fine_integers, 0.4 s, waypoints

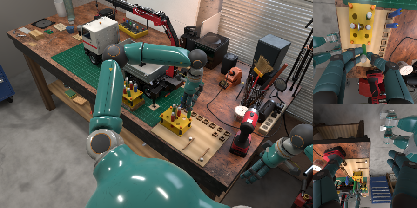R 360 -191 989, 4 33 -94, -99 12 0, 110, tips 0 -64 146, 12 63 147, -12 63 147. L 500 138 990, 0 1 -100, 99 -11 0, 6, tips 0 12 146, 12 -12 146, -12 -12 147. Base. Camera -227 -184 1735, 60 41 -69, 57 -82 0
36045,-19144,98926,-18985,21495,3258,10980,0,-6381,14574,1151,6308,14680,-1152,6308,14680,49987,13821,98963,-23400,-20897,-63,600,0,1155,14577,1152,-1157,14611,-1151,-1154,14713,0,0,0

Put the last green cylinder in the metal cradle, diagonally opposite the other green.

36057,-19146,98952,-18989,21504,3240,10991,0,-6405,14567,1151,6264,14717,-1152,6264,14717,46586,17256,97130,-22355,-21845,23,0,0,720,14422,1151,-875,14483,-1152,-687,14523,-4,-3,-1
